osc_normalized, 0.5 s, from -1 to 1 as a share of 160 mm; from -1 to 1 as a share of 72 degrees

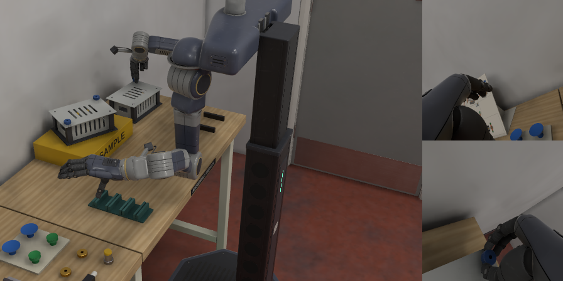R 570 -322 957, 0 1 -100, 56 -83 -1, 17, tips 14 31 124, 24 63 125, 6 63 125, -10 43 56, -22 42 51. L 262 518 1077, 61 21 -77, -72 -26 -64, 96, tips 15 12 123, 21 -106 124, 4 -106 125, -13 -107 122, -28 -104 102. Base. Camera -513 1530 2009, 31 -79 -54, -92 -39 4

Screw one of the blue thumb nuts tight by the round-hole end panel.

[-0.001, 0.002, 0.001, 0.001, -0.004, 0.151, 0.59, -0.018, -0.093, 0.026, 0.007, 0.050, 0.012, 0.004, 0.052, 0.018, 0.000, 0.000, 0.000, 0.000, 0.000, 0.000, 0.001, 0.003, -0.002, 0.000, 0.000, 0.000, -1.00, 0.000, 0.000, 0.000, 0.000, 0.000, 0.000, 0.000, 0.000, 0.000, 0.000, 0.000, 0.000, 0.000, 0.000, 0.000, 0.000, 0.000, 0.000]
